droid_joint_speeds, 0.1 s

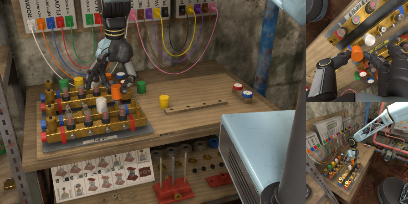R joints -49 50 -20 89 25 43 -45, 680 440 145, 2 4 -100, 47 88 5, 28, tips 0 -27 175, 30 95 176, 0 25 177, -30 100 175. Torso joints 588. Camera -328 396 630, 88 -7 -48, -9 -100 -2

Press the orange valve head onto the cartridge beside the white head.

[0.03, -0.01, 0.04, 0.04, 0.03, -0.09, -0.04, 0.91, 0.000, 0.000, 0.000, 0.000, 0.000, 0.000, 0.000, 0.000, 0.000, 0.000, 0.000, 0.000, 0.000]
